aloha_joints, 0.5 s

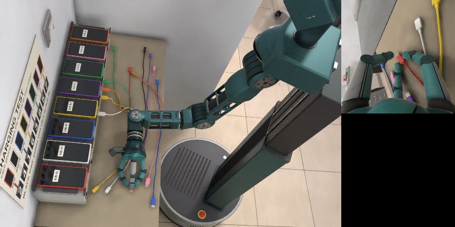R joints -29 12 77 98 -86 89, 303 392 21, -36 77 -53, 23 -48 -85, 24, tips 0 -21 152, 18 10 152, -17 10 153. Torso joints 663. Base. Camera 205 733 1228, 7 -49 -87, -89 -41 17
[-0.513, 0.217, 1.343, 1.707, -1.499, 1.546, 0.16, 0.000, -0.021, 0.152, 0.018, 0.010, 0.152, -0.017, 0.010, 0.153, 0.663, 0.000, 0.000, 0.000]

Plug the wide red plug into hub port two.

[-0.517, 0.222, 1.313, 1.702, -1.499, 1.523, 0.17, 0.000, -0.021, 0.153, 0.019, 0.010, 0.153, -0.018, 0.011, 0.152, 0.663, 0.000, 0.000, 0.000]
